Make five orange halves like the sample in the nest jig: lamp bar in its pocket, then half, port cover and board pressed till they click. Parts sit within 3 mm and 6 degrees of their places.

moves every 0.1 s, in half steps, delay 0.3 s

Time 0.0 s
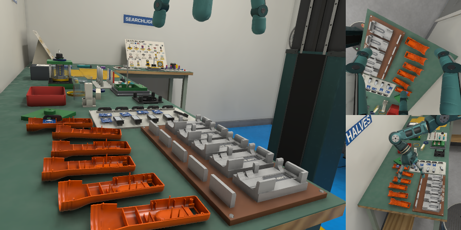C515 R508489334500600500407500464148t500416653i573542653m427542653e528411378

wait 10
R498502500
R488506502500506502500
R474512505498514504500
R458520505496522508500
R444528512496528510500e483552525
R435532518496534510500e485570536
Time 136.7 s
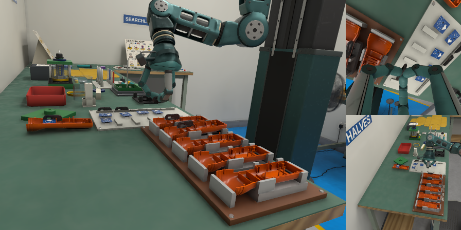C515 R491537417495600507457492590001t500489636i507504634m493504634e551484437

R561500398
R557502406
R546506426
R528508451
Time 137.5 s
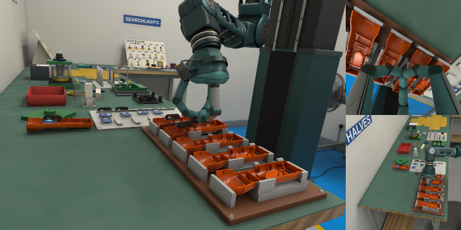C515 R514538379496600507457492590001t500489636i507504634m493504634e553484440

hold
R500508500
R500526500
R500534500
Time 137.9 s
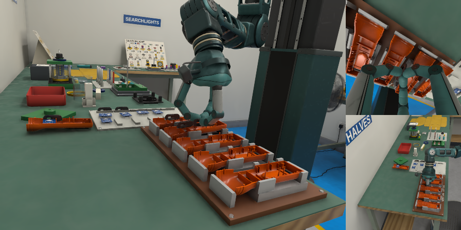C515 R515539378497600506457493590001t500489636i507504634m493504634e552484440

R498528500
R498520500
R500514500
R500510500
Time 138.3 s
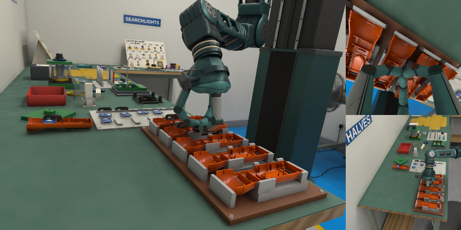C515 R515544378497600506457493590001t500489636i507504634m493504634e553484440

R500506500
R500504500
hold
hold
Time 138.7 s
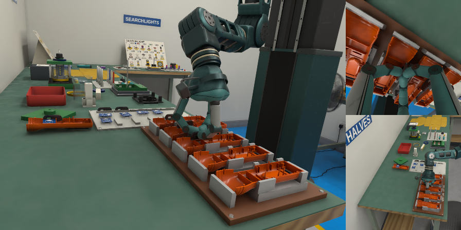C515 R515547378497600506457493590001t500488636i507504634m493504634e552484440

Rt500503498i497499498m503498498
Rt500501500i499500500m501500500
R500500500t500499500i501500500m499500500
Rt500498500i502501500m498501500
Rt500497500i502501500m498501500
Ri502501500m498501500
Rt500498500i502501500m498501500
Rt500498500
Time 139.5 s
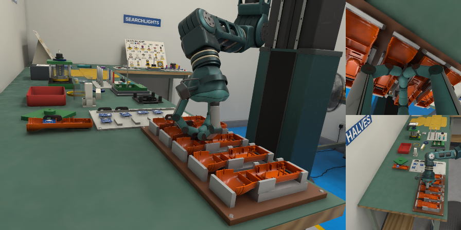C515 R515547378497600506457493590004t500487637i508504634m492504635e552484440

R500490500
R500470500
R490456512t500500499m499501500
R471456537t500501500i502501501m498501501
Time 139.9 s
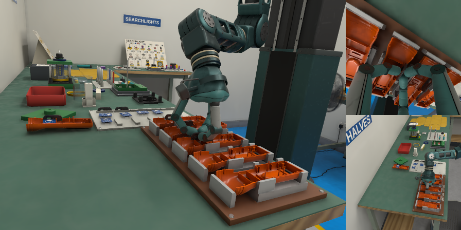C515 R515547378497600506457493590009t500484637i510506634m490506635e552484440

R448468564i502501502
R431484584i502501502m498501501
R421496595m498501501
R417500597i501501501
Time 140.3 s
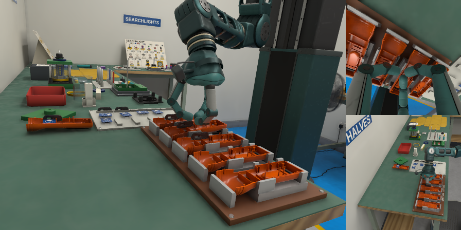C515 R511539383497600506457493590011t500484636i511506634m489506635e553484440

R417502597502502500500
R417502597
R417500599502500504500
R419496601502500510500
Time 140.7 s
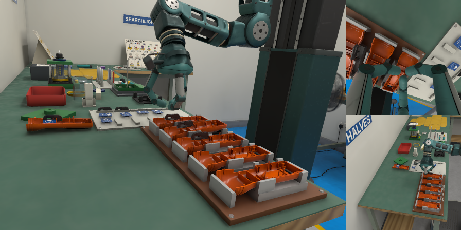C515 R494537403497600505457494590013t500485637i512507636m487507636e552484438

R419494599504500514500
R419494597505500518500
R421496597507500518500
R423498593506500512500
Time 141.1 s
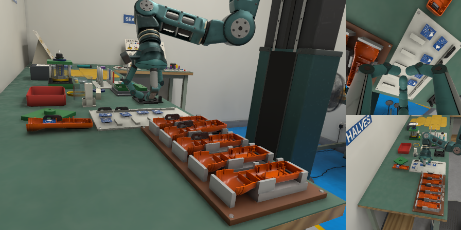C515 R477537424493600505458492590014t500485637i513507636m487508636e541484436

R436510574504500500500
R459526545500500486500
R481534519497500480500
R494530504497500482500
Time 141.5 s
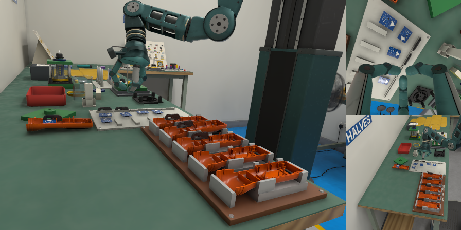C515 R461537444484598508459486590014t500485637i513507636m487508636e529481441

R500518500498500490500
hold
hold
R500500500
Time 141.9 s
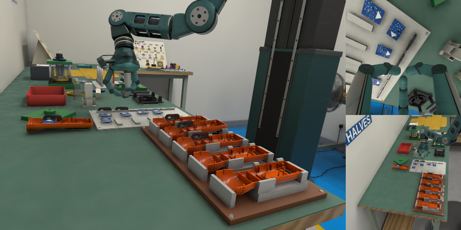C515 R457543448497600506457493590014t500485637i513507636m487508636e516477445

hold
R498514498
R498534496
R498544494
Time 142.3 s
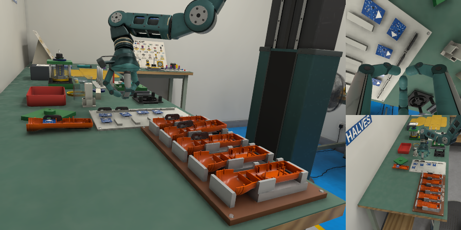C515 R457544448497600506457493590014t500485637i513507636m487508636e515476445

R496538494
R496528496
R500520498
R500510500
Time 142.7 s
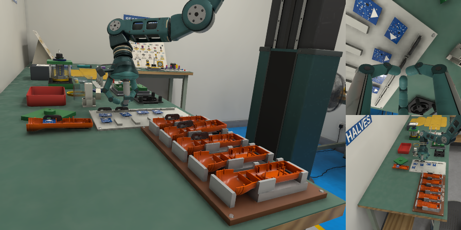C515 R457550448497600506458493590014t500485637i513507636m487508636e514476445

hold
hold
hold
Rt500505500i496498500m504498501
